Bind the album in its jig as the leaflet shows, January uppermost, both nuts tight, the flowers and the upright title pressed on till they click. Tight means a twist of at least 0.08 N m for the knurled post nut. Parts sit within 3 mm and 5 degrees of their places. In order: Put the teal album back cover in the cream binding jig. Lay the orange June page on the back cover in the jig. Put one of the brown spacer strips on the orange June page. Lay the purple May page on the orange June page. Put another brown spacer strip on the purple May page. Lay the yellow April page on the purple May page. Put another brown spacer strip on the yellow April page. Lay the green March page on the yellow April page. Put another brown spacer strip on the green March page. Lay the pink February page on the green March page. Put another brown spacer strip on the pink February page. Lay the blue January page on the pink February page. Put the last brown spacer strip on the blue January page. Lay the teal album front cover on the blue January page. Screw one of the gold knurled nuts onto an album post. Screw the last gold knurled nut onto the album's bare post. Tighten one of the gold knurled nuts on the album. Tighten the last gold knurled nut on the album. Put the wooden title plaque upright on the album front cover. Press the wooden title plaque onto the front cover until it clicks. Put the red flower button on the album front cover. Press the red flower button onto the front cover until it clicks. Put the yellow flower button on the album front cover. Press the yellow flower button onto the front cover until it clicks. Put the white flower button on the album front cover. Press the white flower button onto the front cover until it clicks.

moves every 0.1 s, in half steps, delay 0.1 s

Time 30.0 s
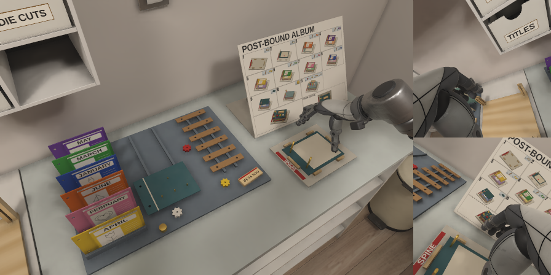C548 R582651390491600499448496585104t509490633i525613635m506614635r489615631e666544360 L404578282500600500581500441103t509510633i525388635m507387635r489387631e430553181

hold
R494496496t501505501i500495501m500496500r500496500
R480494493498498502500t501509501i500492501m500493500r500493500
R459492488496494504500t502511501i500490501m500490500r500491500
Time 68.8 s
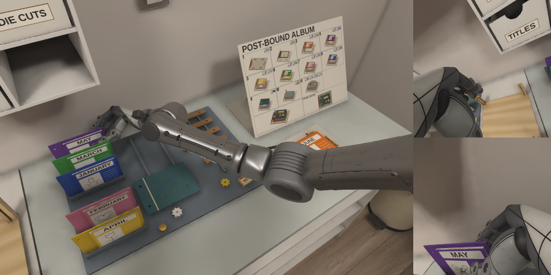C548 R425652389423552462451490587018t516533634i525567636m506568636r488568631e549622336 L404578282500600500581500441103t509510633i525388635m507387635r489387631e430553180

Rt501503501i500493500m500494500r500495500
Rt501504500i500493500m500494500r500495500
Rt501506500i500493500m500494500r500495500
Rt501506500i499498499m500494500r500495500
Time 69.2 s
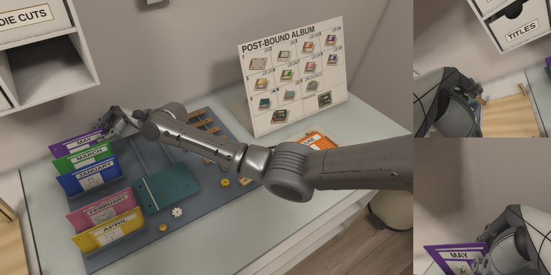C548 R425652389423552462451490587007t516537635i526560637m506560636r488561631e549622336 L404578282500600500581500441103t509510633i525388635m507387635r489387631e430553180

Rt501506500m500499500r500495500
R504492498t501509497i498490497m500497498r500493500
R506486500t503525489i497481493m499492495r500496498
R510478503t505538479i494473487m499487492r501492496
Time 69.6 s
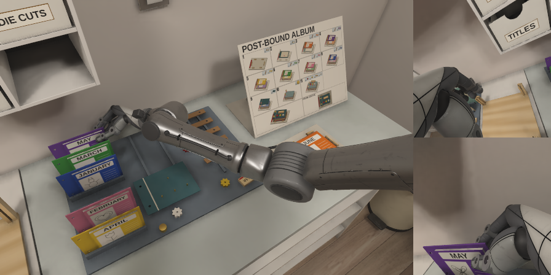C548 R425651389424552462451490586002t517540635i525558637m506559636r488557633e549622336 L404578282500600500581500441103t509510633i525388635m507387635r489387631e430553180

R516468505t506542476i493474487m499488493r501492496
R520462507t506542476r500495498
R521462511500500500500t506542476m500490495
R527458515t505541477i493473486r500495498e521498521
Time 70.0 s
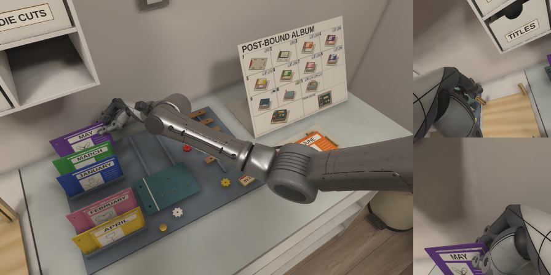C548 R428645391423552463451490587000t517541634i525557636m505557634r488555631e551624337 L404578281500600500581500441103t509510633i525388635m507387635r489387631e430553180

R535454520t505541477e530500526
R543452522t505541477e531500526
R547448525t505541477
R549448525t505541477
